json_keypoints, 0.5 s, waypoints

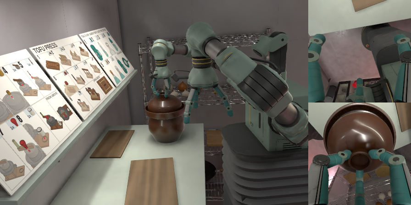R 443 -430 1077, -1 -1 -100, 34 -94 1, 41, tips 0 -27 146, 25 15 146, -25 15 146. L 343 199 1182, 0 0 -100, 19 -98 0, 142, tips 0 82 147, 71 -41 147, -71 -41 147. Base. Camera 503 1137 1524, 0 -95 -30, -100 3 -8
{"right": {"points": [444.1, -428.7, 1196.6, 432.9, -401.3, 1076.4, 453.7, -458.3, 1076.8], "thumb": [0.0, -27.4, 146.2], "index": [24.9, 14.9, 146.0], "middle": [-24.6, 14.5, 145.8]}, "left": {"points": [343.2, 198.6, 1302.4, 358.2, 119.2, 1182.2, 328.2, 278.5, 1182.6], "thumb": [0.0, 82.0, 146.6], "index": [71.1, -41.0, 146.5], "middle": [-71.1, -41.0, 146.5]}, "base": [0.0, 0.0, 0.000]}

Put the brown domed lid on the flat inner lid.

{"right": {"points": [443.9, -426.6, 1194.5, 434.4, -405.6, 1074.6, 450.5, -448.4, 1074.5], "thumb": [0.0, 0.6, 132.0], "index": [-7.2, -6.2, 125.1], "middle": [7.0, -5.6, 125.9]}, "left": {"points": [343.0, 199.5, 1302.3, 357.1, 120.0, 1182.1, 328.6, 279.6, 1182.6]}, "base": [0.4, 0.7, -0.001]}
